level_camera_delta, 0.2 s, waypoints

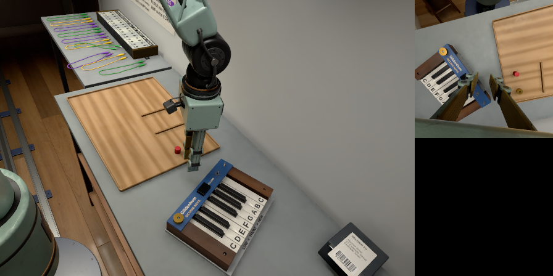R 32 604 544, 0 100 -1, -25 1 97, 38. Base. Camera 732, 9 69 72, 99 -13 0

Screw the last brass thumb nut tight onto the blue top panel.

R504500532501455500500 B500500500
